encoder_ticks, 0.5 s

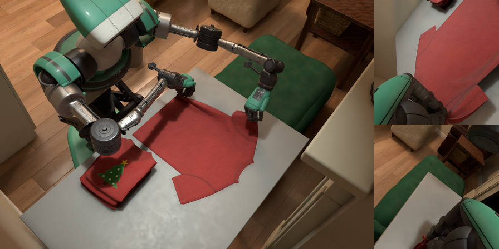R joints 105 15 -92 112 81 -51 13, 357 170 819, -1 1 -100, 5 100 1, 0, tips 14 40 125, 22 52 126, 2 49 124, -13 47 122, -27 49 109. L joints 92 34 -51 56 95 -90 -77, 670 220 864, 16 1 -99, 4 100 2, 0, tips 14 -44 125, 22 -51 126, 3 -53 126, -12 -47 122, -27 -49 109. Torso joints 127. Base. Camera 897 -595 1952, -31 47 -83, 79 61 5
3246,2218,1006,3325,2967,1463,2194,0,14,40,125,22,52,126,2,49,124,-13,47,122,-27,49,109,3090,2439,1469,2686,3130,1019,1167,0,14,-44,125,22,-51,126,3,-53,126,-12,-47,122,-27,-49,109,127,0,0,2048

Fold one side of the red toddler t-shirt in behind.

3218,2303,1020,3398,2934,1523,2188,0,20,79,104,19,28,115,5,40,119,-13,47,122,-27,49,109,3138,2383,1434,2734,3068,1007,1272,0,20,-80,105,18,-29,115,5,-40,120,-12,-47,122,-27,-49,109,127,0,0,2048
